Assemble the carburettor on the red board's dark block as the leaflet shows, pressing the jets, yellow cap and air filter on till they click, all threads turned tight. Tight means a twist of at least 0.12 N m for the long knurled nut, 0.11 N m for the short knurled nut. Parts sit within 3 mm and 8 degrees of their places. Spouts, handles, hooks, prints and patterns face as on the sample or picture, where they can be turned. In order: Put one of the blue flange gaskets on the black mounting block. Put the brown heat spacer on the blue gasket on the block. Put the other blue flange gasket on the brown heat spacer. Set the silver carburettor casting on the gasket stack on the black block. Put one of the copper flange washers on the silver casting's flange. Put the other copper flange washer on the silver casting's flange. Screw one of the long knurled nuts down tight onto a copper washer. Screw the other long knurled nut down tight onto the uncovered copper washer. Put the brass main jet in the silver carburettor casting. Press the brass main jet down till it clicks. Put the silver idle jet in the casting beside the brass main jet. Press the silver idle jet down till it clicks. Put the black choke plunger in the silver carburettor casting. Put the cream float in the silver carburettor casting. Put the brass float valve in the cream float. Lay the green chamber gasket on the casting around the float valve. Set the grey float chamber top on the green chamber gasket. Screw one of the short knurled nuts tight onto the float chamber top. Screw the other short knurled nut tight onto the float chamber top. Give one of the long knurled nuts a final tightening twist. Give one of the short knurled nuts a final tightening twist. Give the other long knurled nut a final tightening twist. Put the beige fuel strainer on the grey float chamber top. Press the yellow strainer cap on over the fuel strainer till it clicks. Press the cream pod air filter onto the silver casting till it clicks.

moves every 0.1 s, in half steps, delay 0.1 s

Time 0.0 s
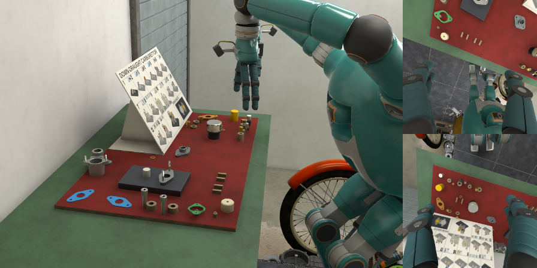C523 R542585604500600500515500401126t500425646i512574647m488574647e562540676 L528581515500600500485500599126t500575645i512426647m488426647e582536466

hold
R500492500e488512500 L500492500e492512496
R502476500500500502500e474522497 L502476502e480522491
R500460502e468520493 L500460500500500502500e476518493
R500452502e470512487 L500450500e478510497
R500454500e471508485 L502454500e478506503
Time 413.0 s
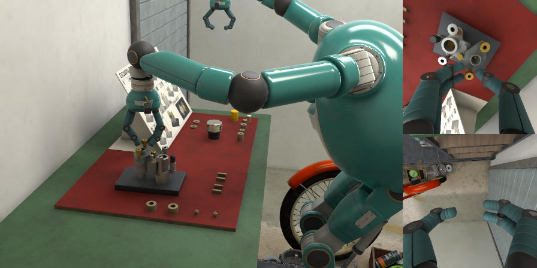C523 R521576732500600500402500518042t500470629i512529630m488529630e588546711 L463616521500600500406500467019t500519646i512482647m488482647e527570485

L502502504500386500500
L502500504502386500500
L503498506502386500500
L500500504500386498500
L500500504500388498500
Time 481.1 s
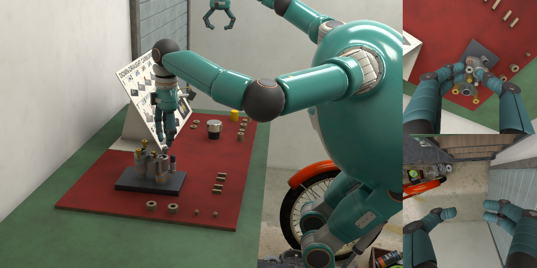C523 R521576732500600500402500518042t500470629i512529630m488529630e588546711 L478616520500600500537500407020t500519645i512482647m488482647e534572474

hold
hold
hold
L498510500
L498518498
L498522498
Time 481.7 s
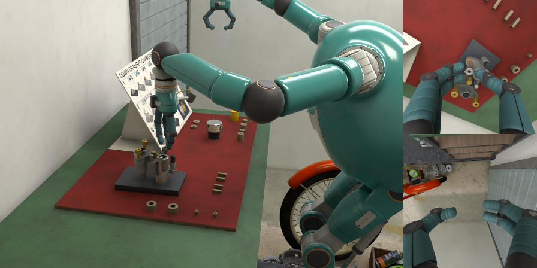C523 R521576732500600500402500518042t500470629i512529630m488529630e588546711 L478617520500600500537500407020t500519645i512482647m488482647e534572474

L498518500
L500510500
L500502500
L500500500
hold
Lt500497500i500504500m500504500
Lt500496500i500505500m500505500
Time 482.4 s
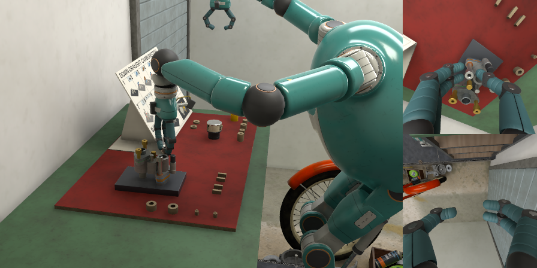C523 R521576732500600500402500518042t500470629i512529630m488529630e588546711 L478621520500600500537499407020t500519645i512482647m488482647e534574474

L502500498i500505500m500505500
Lt500496500i500505500m500505500
Lt500496500i500505500m500505500
Lt500496500i500505500m500505500
L500500500t500496500i500505500m500505500
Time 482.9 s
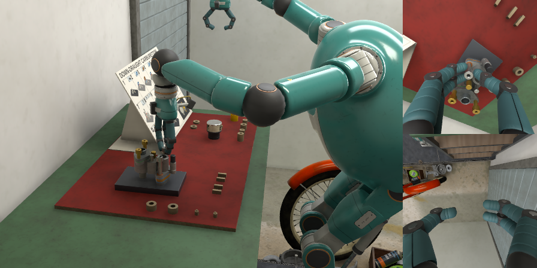C523 R521576732500600500402500518042t500470629i512529630m488529630e588546711 L478621520500600500537500407009t500514645i512488647m488488647e535574473

L500500500500502500500t500501500i500505500m500501500
L500500500500512500500t500499500i500501500m500502499
L500500500500522502500t500491496i500506497m500509496
L500500498500532502500t500482492i500512494m500515493
L500500498500540500500t500482492i500512494m500515494
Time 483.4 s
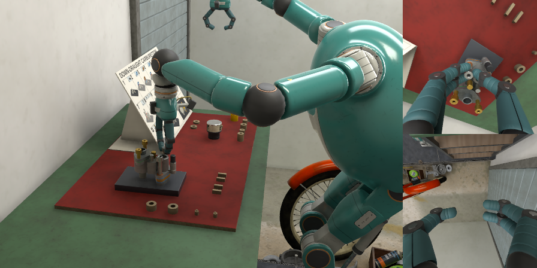C523 R521576732500600500402500518042t500470629i512529630m488529630e588546711 L478621520500600500529500404002t500512645i512493646m488490647e535574473

L500500498500544500500m500515493
L500500500500544500500t500485492i500505497m500517492
L500500500500544500500t500482490i500507497m500519491
L502500500500542500500t500480489i500511494
L500500500500500500500t500478487i500513493m500520490
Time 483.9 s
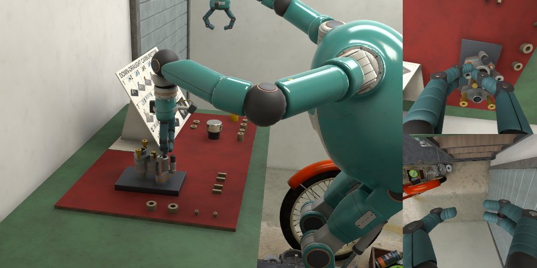C523 R521576732500600500402500518042t500470629i512529630m488529630e588546711 L478621519499600500490500401000t500509644i512498644m488491646e535573473

hold
Lm500521490
Li500511494
hold
Lt500479488i500510494m500521490
L502500500500498500500t500490495i500505498m500511496
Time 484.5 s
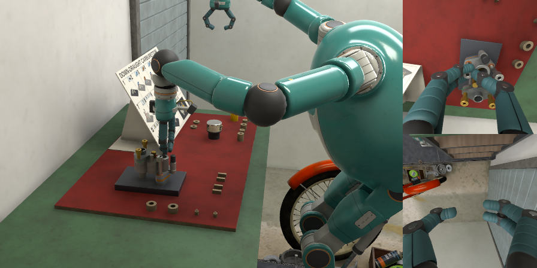C523 R521576732500600500402500518042t500470629i512529630m488529630e588546711 L477621519499600500490500400000t500509644i512500643m488489647e535573473

L502500502500496500500t500501500i500499500m500501500
L502500502500494498500t500502500i500498500m500499500
L502500500500494498500t500502500i500497500m500498500
L502500500500492498500t500503499i500496500m500497499
L502498500500492500500t500508500i500486501m500493499
